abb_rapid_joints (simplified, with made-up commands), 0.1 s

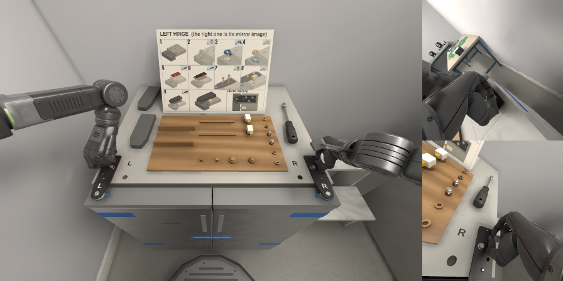R joints 99 80 -106 129 43 -66 77, 435 -344 7, 3 -1 -100, 97 -26 4, 0, tips 17 35 106, 19 55 108, 6 45 63, -10 42 56, -22 42 51. L joints 103 44 -112 83 110 -111 -161, 431 330 6, -4 2 -100, 95 -31 -5, 0, tips 17 -36 106, 18 -56 108, 7 -45 63, -10 -42 56, -22 -41 51. Torso joints 224. Base. Head 0 43. Camera 128 -1 467, 65 0 -76, 0 -100 0
T_ROB_R: MoveAbsJ [99.4,80.2,-106.4,129.3,43.3,-66.0,76.7], v10, fine, tool0;
T_ROB_R: g_MoveTo 0.1;
T_ROB_R: Set_thumb [17.3,35.0,106.0];
T_ROB_R: Set_index [18.7,55.2,108.4];
T_ROB_R: Set_middle [6.3,45.1,63.0];
T_ROB_R: Set_ring [-10.4,42.1,56.2];
T_ROB_R: Set_little [-22.1,41.6,50.8];
T_ROB_L: MoveAbsJ [103.1,44.1,-112.4,82.9,109.7,-110.9,-161.1], v10, fine, tool0;
T_ROB_L: g_MoveTo 0.0;
T_ROB_L: Set_thumb [17.2,-35.8,105.9];
T_ROB_L: Set_index [18.5,-56.2,108.0];
T_ROB_L: Set_middle [6.7,-44.6,62.7];
T_ROB_L: Set_ring [-10.3,-42.0,56.4];
T_ROB_L: Set_little [-21.5,-41.5,50.9];
Set_torso [223.6];
Set_base [0.0,0.0,0.0];
Set_head [0.1,43.1];

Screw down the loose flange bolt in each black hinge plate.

T_ROB_R: MoveAbsJ [99.0,78.7,-106.8,129.7,41.5,-69.8,83.1], v60, fine, tool0;
T_ROB_R: g_MoveTo 0.0;
T_ROB_R: Set_thumb [18.3,43.2,102.1];
T_ROB_R: Set_index [20.5,45.5,102.7];
T_ROB_R: Set_middle [6.3,44.4,63.5];
T_ROB_R: Set_ring [-10.6,42.3,56.0];
T_ROB_R: Set_little [-21.8,41.5,50.6];
T_ROB_L: MoveAbsJ [103.5,43.7,-113.1,84.1,107.8,-111.0,-164.2], v50, fine, tool0;
T_ROB_L: Set_thumb [18.4,-43.7,102.3];
T_ROB_L: Set_index [19.8,-47.6,103.1];
T_ROB_L: Set_middle [6.8,-44.6,62.6];
T_ROB_L: Set_ring [-10.5,-42.2,56.2];
T_ROB_L: Set_little [-20.7,-40.8,51.6];
Set_base [-0.1,0.1,0.0];
